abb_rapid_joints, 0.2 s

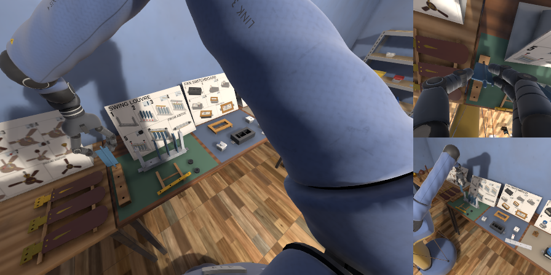R joints 129 -16 -120 89 -49 38 -103, 644 333 154, 0 0 -100, 53 -85 0, 35, tips 0 -30 176, 15 21 176, -15 34 178. Torso joints 566. Base. Camera 138 -19 589, 73 -17 -66, -23 -97 0
MoveAbsJ [129.1,-15.5,-119.6,89.0,-49.0,37.9,-103.3], vmax, fine, tool0;
g_MoveTo 35.4;
Set_thumb [0.0,-30.3,176.5];
Set_index [15.2,21.5,176.3];
Set_middle [-15.2,33.7,178.4];
Set_torso [565.8];
Set_base [0.0,0.0,0.0];

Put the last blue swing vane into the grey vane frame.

MoveAbsJ [131.2,-14.5,-117.3,87.8,-52.1,40.9,-98.4], vmax, fine, tool0;
g_MoveTo 20.4;
Set_thumb [0.0,-24.9,175.2];
Set_index [15.2,22.1,176.5];
Set_middle [-15.2,23.3,176.1];
Set_base [0.0,-0.1,0.0];
